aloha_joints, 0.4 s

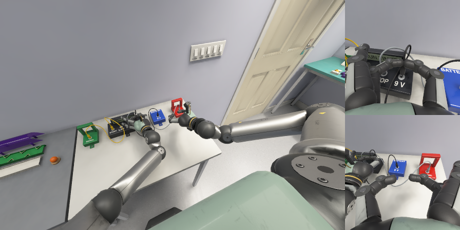R joints 55 73 -98 129 28 -41 155, 572 -238 967, 91 21 -37, 22 -98 -1, 24, tips 0 -22 129, 23 103 129, 0 20 130, -23 99 132. L joints 33 -11 -66 52 67 -28 107, 716 -29 889, 96 22 -15, 20 -97 -10, 0, tips 0 11 130, 23 -78 146, 0 -5 132, -23 -84 143. Torso joints 752. Base. Camera 128 -34 1478, 63 -27 -73, -39 -92 0
[0.569, -0.197, -1.160, 0.905, 1.162, -0.493, 1.862, 0.00, 0.000, 0.011, 0.130, 0.023, -0.078, 0.146, 0.000, -0.005, 0.132, -0.023, -0.084, 0.143, 0.961, 1.266, -1.713, 2.244, 0.486, -0.708, 2.701, 0.19, 0.000, -0.022, 0.129, 0.023, 0.103, 0.129, 0.000, 0.020, 0.130, -0.023, 0.099, 0.132, 0.752, 0.000, 0.000, 0.000]

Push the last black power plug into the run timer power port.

[0.585, -0.196, -1.189, 0.846, 1.146, -0.492, 1.947, 0.00, 0.000, 0.000, 0.123, 0.023, -0.077, 0.146, 0.000, 0.012, 0.120, -0.023, -0.080, 0.144, 0.961, 1.266, -1.713, 2.243, 0.487, -0.708, 2.700, 0.19, 0.000, -0.022, 0.129, 0.023, 0.103, 0.129, 0.000, 0.021, 0.130, -0.023, 0.104, 0.127, 0.752, 0.000, 0.000, 0.000]
